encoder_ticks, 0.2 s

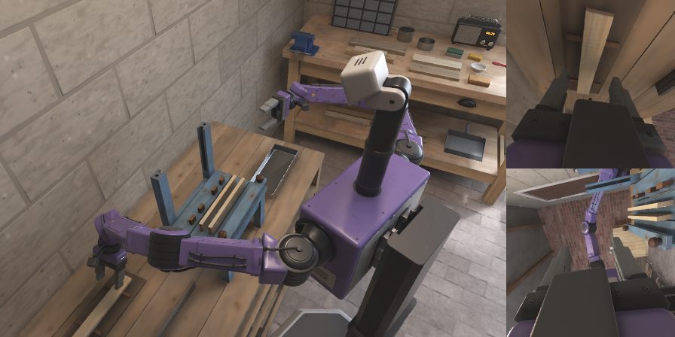R joints 95 58 79 89 28 -77 14, 528 -126 410, -10 100 0, 0 0 -100, 66. L joints 101 45 38 57 -55 -81 -38, 557 541 104, -13 35 -93, -94 -34 0, 64. Torso joints 780. Base. Camera -212 657 1196, 51 -51 -69, -70 -71 0
3131,2710,2949,3063,2362,1172,2212,66,3195,2560,2480,2698,1426,1126,1616,64,780,0,0,2048

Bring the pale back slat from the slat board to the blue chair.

3131,2709,2949,3063,2362,1172,2212,66,3131,2551,2486,2634,1430,1172,1567,66,780,0,0,2048
